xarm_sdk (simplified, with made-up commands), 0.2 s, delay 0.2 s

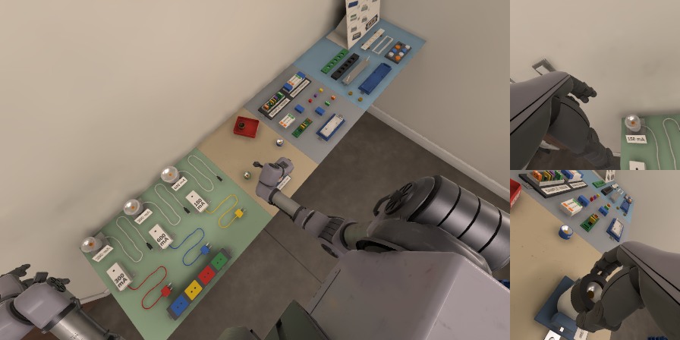R 345 -376 96, -1 0 -100, 3 -100 0, 63, tips 15 7 124, 24 85 126, 5 85 126, -11 40 63, -27 39 56. L 589 419 362, 19 -3 -98, -88 -46 -15, 96, tips 15 12 123, 26 -105 124, 5 -106 125, -16 -106 122, -40 -102 103. Base. Camera 198 -41 998, 24 -27 -93, -74 -67 0
right.set_servo_cartesian([344.8, -375.8, 96.4, -179.8, 0.6, 1.8])
right.set_gripper_position(559)
right.move_thumb(15.4, 7.2, 124.5)
right.move_index(24.0, 85.3, 125.7)
right.move_middle(5.0, 85.4, 125.8)
right.move_ring(-11.4, 40.0, 63.3)
right.move_little(-27.4, 39.0, 55.7)
left.set_servo_cartesian([588.7, 419.2, 362.3, -171.2, -6.4, -63.4])
left.set_gripper_position(850)
left.move_thumb(15.0, 12.0, 123.1)
left.move_index(25.9, -105.4, 124.4)
left.move_middle(5.0, -106.2, 125.3)
left.move_ring(-16.1, -106.3, 121.7)
left.move_little(-39.7, -102.0, 103.2)
base.move(0.0, 0.0, 0.0)

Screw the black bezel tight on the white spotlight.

right.set_servo_cartesian([344.4, -375.5, 95.9, -179.9, 0.0, 54.7])
right.set_gripper_position(551)
right.move_thumb(15.0, 8.4, 124.5)
right.move_index(24.6, 86.1, 125.8)
right.move_middle(5.0, 86.4, 125.8)
right.move_ring(-11.4, 40.4, 65.5)
right.move_little(-27.4, 38.0, 59.7)
left.set_servo_cartesian([588.7, 419.0, 362.3, -171.2, -6.4, -63.4])
